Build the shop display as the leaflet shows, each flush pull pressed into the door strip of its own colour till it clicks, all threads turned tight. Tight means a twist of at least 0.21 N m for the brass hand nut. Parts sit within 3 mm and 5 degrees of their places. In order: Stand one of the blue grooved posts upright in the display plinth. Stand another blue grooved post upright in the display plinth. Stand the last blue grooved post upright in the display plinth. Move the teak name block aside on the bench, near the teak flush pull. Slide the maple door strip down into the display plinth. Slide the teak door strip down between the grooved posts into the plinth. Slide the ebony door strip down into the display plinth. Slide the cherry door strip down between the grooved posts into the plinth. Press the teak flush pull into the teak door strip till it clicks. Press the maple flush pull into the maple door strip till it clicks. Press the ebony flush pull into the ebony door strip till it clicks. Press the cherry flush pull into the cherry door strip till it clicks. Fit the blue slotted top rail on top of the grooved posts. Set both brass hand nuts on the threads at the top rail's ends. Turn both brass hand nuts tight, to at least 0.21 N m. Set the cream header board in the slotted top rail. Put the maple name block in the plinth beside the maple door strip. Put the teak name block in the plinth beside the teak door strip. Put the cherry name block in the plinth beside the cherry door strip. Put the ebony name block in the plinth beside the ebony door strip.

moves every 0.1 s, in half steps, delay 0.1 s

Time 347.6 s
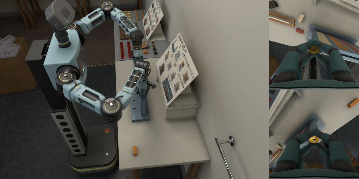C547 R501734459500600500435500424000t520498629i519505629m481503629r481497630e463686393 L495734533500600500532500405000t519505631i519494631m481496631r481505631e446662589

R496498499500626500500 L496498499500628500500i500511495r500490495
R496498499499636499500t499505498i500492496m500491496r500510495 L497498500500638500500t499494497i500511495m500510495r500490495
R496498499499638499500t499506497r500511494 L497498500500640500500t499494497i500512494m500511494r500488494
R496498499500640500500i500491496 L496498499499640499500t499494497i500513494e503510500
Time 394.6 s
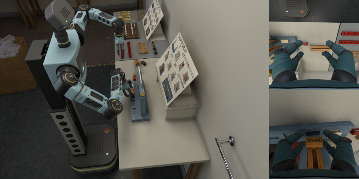C547 R479778504533594512492490599045t519470631i519530631m481531631r481469631e457721421 L463735574499600500491500600060t518538631i519462631m481461631r481538631e399676615

R500528497r500508498
R498522496497500500500
R497512494494500500500
R498506493490500499500
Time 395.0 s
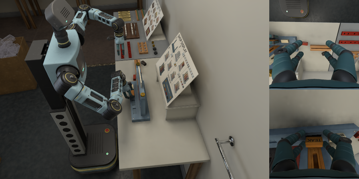C547 R479783503533594511492491599045t519470631i519530631m481531631r481469631e456722421 L463735574499600500491500600060t518538631i519462631m481461631r481538631e399676615

R497504497486500497500
R496504499483502500500
R494504500486502506500m500490499
R494502500492500511500
